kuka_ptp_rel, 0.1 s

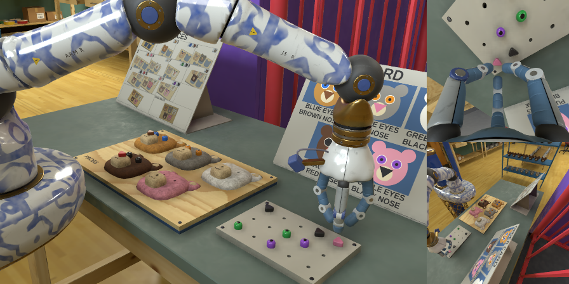R joints 50 60 3 54 -3 66 -73, 464 -470 66, -1 -1 -100, 91 42 -1, 18, tips 0 -18 146, 15 8 146, -15 8 146. Torso joints 579. Base. Camera -158 -793 488, 64 66 -38, 72 -69 0

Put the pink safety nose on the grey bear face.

GRIP(18.1)
